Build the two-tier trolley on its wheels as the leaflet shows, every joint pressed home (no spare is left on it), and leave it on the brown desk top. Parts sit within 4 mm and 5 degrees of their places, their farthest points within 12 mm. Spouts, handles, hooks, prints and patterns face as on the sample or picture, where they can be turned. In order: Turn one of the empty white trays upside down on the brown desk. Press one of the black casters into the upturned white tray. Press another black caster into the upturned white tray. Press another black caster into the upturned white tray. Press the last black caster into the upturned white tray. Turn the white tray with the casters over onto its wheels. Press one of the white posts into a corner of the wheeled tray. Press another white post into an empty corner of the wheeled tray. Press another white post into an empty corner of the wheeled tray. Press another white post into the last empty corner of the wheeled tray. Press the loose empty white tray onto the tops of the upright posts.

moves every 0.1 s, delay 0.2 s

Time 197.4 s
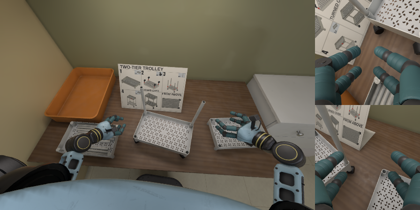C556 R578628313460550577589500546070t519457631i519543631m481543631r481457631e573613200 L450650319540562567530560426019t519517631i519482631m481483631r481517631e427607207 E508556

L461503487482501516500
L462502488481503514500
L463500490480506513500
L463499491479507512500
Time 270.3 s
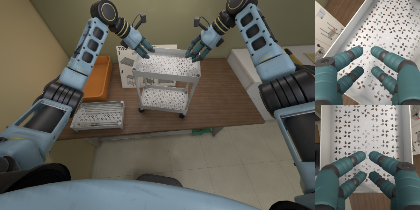C556 R539586371451587507515500599004t519490631i519510631m481510631r481490631e577558293 L491586379560576524538500407009t519511631i519487631m481487631r481514631e429579304 E508556

R499498497 Lt500498499i500504499m500504499r500496499
Lt500495498i500508497m500508497r500492497
R499499497 Lt500503502i500496502m500497502r500503502
hold
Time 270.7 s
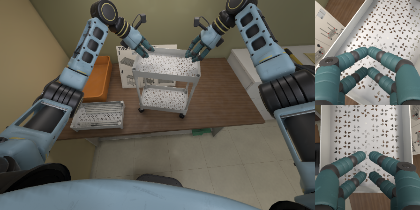C556 R539586370451587507515500599004t519490631i519510631m481510631r481490631e577558293 L491586379560576524538500407000t519507630i519494629m481493629r481507629e429579304 E508556

hold
Lt500501500m500498501
hold
R500504498 L500504498500501500500r500501500
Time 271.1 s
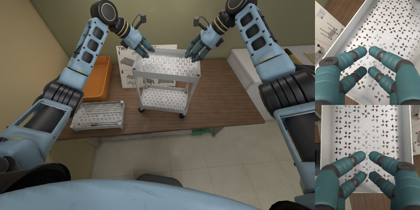C556 R538586370451587507515500599004t519490631i519510631m481510631r481490631e577558293 L491586379560576524538500407003t519510631i519490631m481491631r481509631e429579304 E508556

R500513498500499501500 L500512498
R500520498 L501519498500501501500
R500524498 L501523498
R500522498 L500522498
R500518498 L500517498
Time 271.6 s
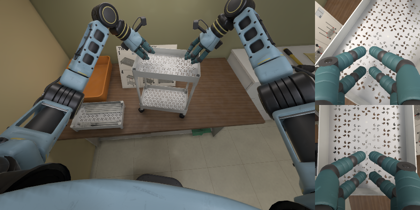C556 R538589370450586507514500599004t519490631i519510631m481510631r481490631e577560293 L491589379560576524537500407003t519510631i519490631m481490631r481510631e429580303 E508556

R500512498 L500512498
R501508498 L500507498
L500504498
R501503498
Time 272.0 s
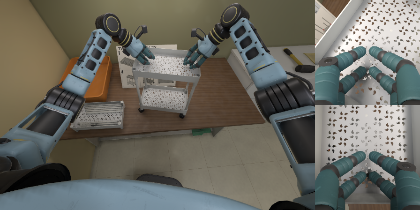C556 R538596370450586507514500599004t519490631i519510631m481510631r481490631e578563292 L491595379560577523536500407003t519510631i519490631m481490631r481510631e428583301 E508556

hold
hold
L500505500m500499500
R500504499r500498501 L500507500
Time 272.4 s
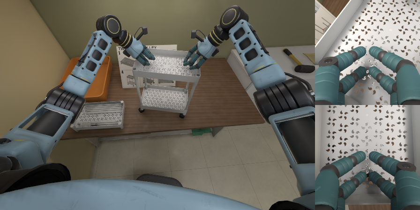C556 R538597371450586507514500599004t519490631i519510631m481510631r481491631e577564293 L491596379560577524536500407003t519510631i519490631m481490631r481510631e428583302 E508556

Re501498500 L500510500
R500505500 L500512500r500500501
R501505500 L500513501m500499501
R501505500 L500513501r500501501
R501505500r500497501 L500512501
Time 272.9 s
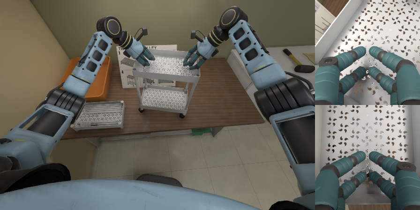C556 R538597371450586507514500599004t519490631i519510631m481510631r481491631e578563293 L491597379560576524536501407003t519510631i519490631m481490631r481509630e428584302 E508556

Rm500499501 Lr500502502
hold
hold
Rr500497501 Lm500500501
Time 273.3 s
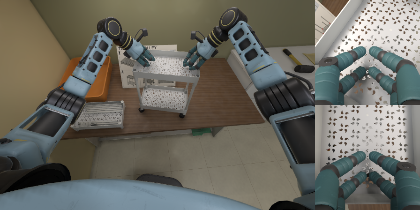C556 R538598371450586507514500599004t519490631i519510631m481510631r481491631e578563293 L491598380560577524537501407003t519510631i519490631m481490631r481509630e429584302 E508556

hold
R500504500 L500510501
R500507500 L500511500r500503502
R500510500 L500513500
R500513500 L500514500
R500515500m500501500r500499501 L500514501
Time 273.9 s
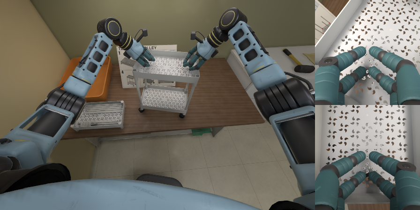C556 R538598371450586508514499599004t519490631i519510631m481510631r481489631e578564293 L491598380560577524537501407003t519510631i519490631m481490631r481509631e428584302 E508556

R500516501 L500514501
R500515501 L500514501
Lr500504502
Rm500499500
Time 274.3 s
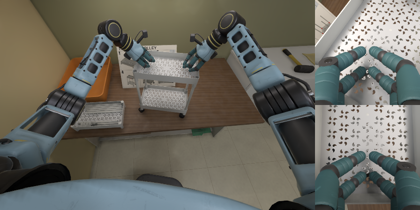C556 R538600372450586508514499599004t519490631i519510631m481511631r481490631e578565294 L491599380560576524536501407003t519510631i519490631m481490631r481509631e428585303 E508556

hold
hold
R500508501 L500514501r500505502
R500507501 L500517501
R500506502r500497502 L500520501
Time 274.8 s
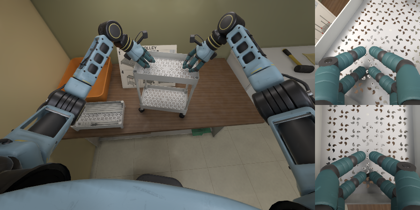C556 R538601372450586507514499599004t519490631i519510631m481511631r481490631e577565294 L491600380560576524536501407003t519510631i519490631m481490631r481509631e429585303 E508556

R500505502 L500521501
Rm500498500
Lr500506503
hold
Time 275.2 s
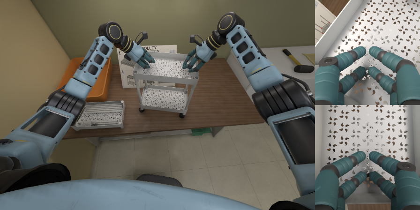C556 R538601372450586507514499599004t519490631i519510631m481511631r481491631e577565294 L491600380560576525537502407003t519510631i519490631m481490631r481509630e428586303 E508556

Lm500501501
Rr500496502
Rr500495502
R500508503 L500517502r500507503
R500513503 L500513502
R500517502 L500510502
R500520502r500494502 L500506501
R500521502m500500501 L500505501r500507503
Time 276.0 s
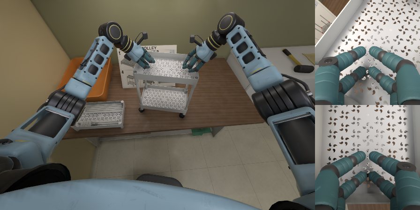C556 R538601372450586507514500599004t519490631i519510631m481509631r481491631e577565294 L491600380560576525537501407003t519510631i519490631m481490631r481509630e428585303 E508556

Rm500501501
R501521502499500500500 L501505503r500506503
hold
Rr500495504 Lm500499500
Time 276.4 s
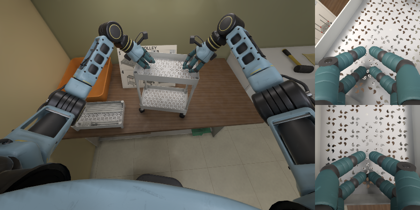C556 R539602372450586508514499599004t519490631i519510631m481509630r481490630e578565294 L491600380560577524537501407003t519510631i519490631m481491632r481511632e429585303 E508556

Rm500502502 Lr500504502
R500519503
R500516503m500502503r500494505 L502510504m500500499r500503501
R501512503 L502514504
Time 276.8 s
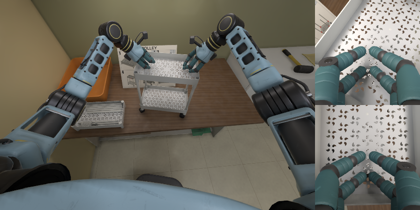C556 R539602372451587508514498599004t519490631i519510631m481509630r481491630e578565294 L491600380560577524537500407003t519510631i519490631m481490632r481512632e429585303 E508556

R501509503r500493505 L501517504
R501507503 L501520504
R500507503r500492504 Lr500504502
Rr500491503
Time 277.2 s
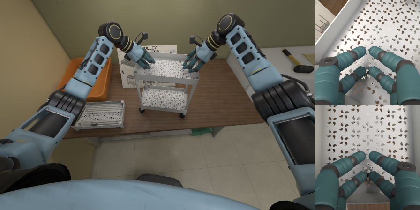C556 R539601372451587508514499599004t519490631i519510631m481510632r481492631e577565295 L491600380560576524536500407003t519510631i519490631m481490631r481510631e429586303 E508556

hold
Rr500490503 Lm500500501r500503503
Rm500502500 Lm500499501
Rr500490502
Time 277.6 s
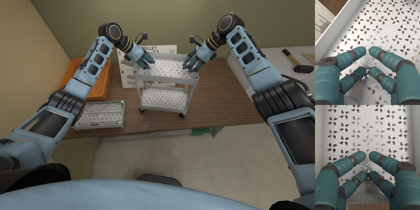C556 R538601372451587508514499599004t519490631i519510631m481510632r481492632e577565295 L491601380560576524537500407003t519510631i519490631m481490630r481511630e428586303 E508556

R500507504r500489502
R500505504m500502500 L501520504m500499502
R500504503 L500521504
R500503503
L501522504r500502503
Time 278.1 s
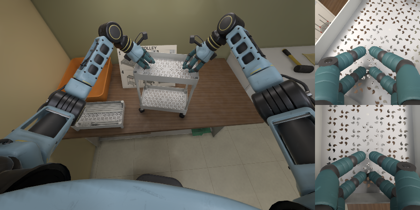C556 R538601372450586508514499599004t519490631i519510631m481510631r481490631e577565295 L491601380560576524537500407003t519510631i519490631m481490630r481511630e428586303 E508556

R500503504m500499500
R499502504 L499503504t500501500m500498502r500502504
Rr500495502
R499503504r500497501 Lr500503503
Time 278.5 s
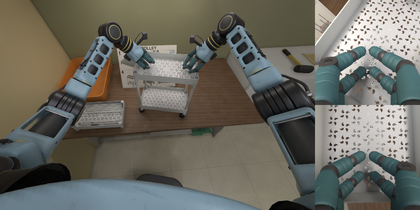C556 R538601372450586507514499599004t519490631i519510631m481511632r481486632e577565295 L491601380560577524537501407003t519510631i519490631m481490631r481511631e428586303 E508556

L500504502501500499500m500498501
Rr500501501 L501504499
Rr500502500 Lm500498500
Rr500502500 Lr500505501
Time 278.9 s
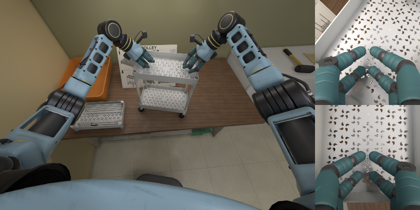C556 R538601371450587507514500599004t519490631i519510631m481510631r481484632e577565293 L491600379560577523537500407004t519511631i519490631m481490632r481509632e429585301 E508556

Rr500503500
Rr500504500 Lr500506501
Rr500504499 Lm500499499r500506501
Rr500503499
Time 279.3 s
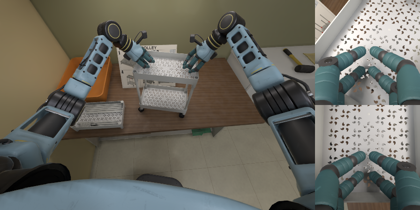C556 R538601371450587507514500599004t519490631i519510631m481510631r481487632e578565293 L491600379560576524537501407004t519511631i519490631m481489632r481509632e428585301 E508556

Lr500506501
Lm500501500
Rr500502500
Lr500506502
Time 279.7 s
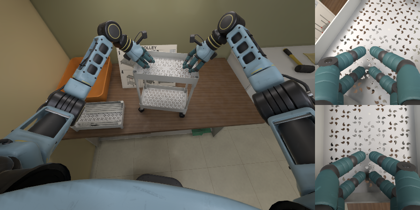C556 R538601371450587507514500599004t519490631i519510631m481510631r481489631e578565292 L491600379560576524537501407004t519511631i519490631m481489631r481510631e428585301 E508556

hold
hold
R500501499 L500502499t500499500r500504501
R500493499 L500494499
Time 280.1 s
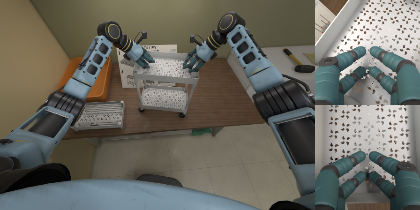C556 R538601371450587507514500599004t519490631i519510631m481510631r481490631e578565292 L491600379560576524537501407004t519511631i519490631m481490631r481511631e428586301 E508556

R500483499m500500499 L500484499r500503501
R501468497 L499469498
R503458491t500495500i500505500m500506500r500494500 L495458493t500507500i500493500m500494500r500504500
R511461478t500483500i500517500m500518501r500482500 L485460481t500519500i500481500m500482500r500515499
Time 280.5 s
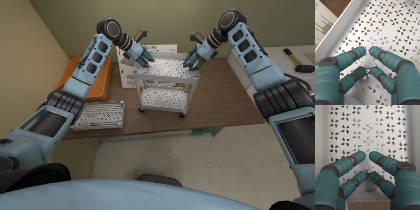C556 R538598370450586507514500599004t519490631i519510631m481510631r481491631e578564291 L491598379560576524537500407004t519510631i519490631m481490631r481513632e428585300 E508556

R518470464t500473500i500527500m500527501r500472500 L475470470t500527500i500473500m500473500r500524499
R524482455m500522500 L467482463
R525490453m500514499 L466490462
R522496459 L470495467
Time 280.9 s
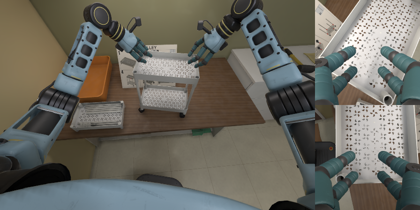C556 R542586364450587508514499599043t519469632i519528632m481529632r481472632e584563290 L485586373560576525537501407045t519532631i519471632m481471632r481530631e425582301 E508556

R517498468 L477498474m500498500r500502500
R510499480 L486500484
L493501492
hold
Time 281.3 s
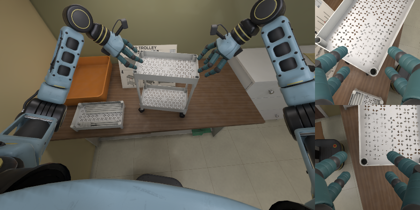C556 R549584351450587508514499599059t519462631i519537631m481538631r481463631e596570282 L476583363560576525537501407059t519538631i519462631m481462631r481538631e415586295 E508556

hold
hold
L500499498
hold
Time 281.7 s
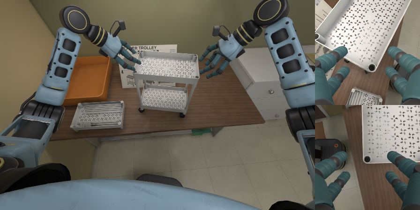C556 R549584350450586507514500599059t519462631i519537631m481538631r481462631e598571281 L475584362560576524537500407060t519538631i519462631m481462631r481538631e413586293 E508556

hold
hold
L500499499
hold
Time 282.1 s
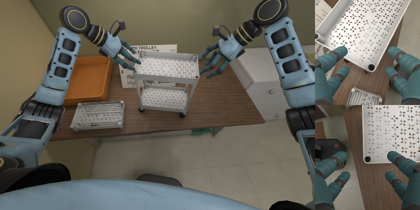C556 R549584350450586507514500599059t519462631i519537631m481538631r481462631e598571281 L475584362560576524537500407060t519538631i519462631m481462631r481538631e413586293 E508556

L500499498
hold
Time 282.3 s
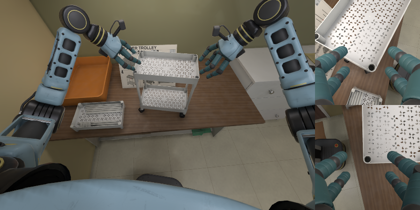C556 R549584350450586507514500599059t519462631i519537631m481538631r481462631e598571281 L475584362560576524537500407060t519538631i519462631m481462631r481538631e413586293 E508556

hold
hold
hold
hold
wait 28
done
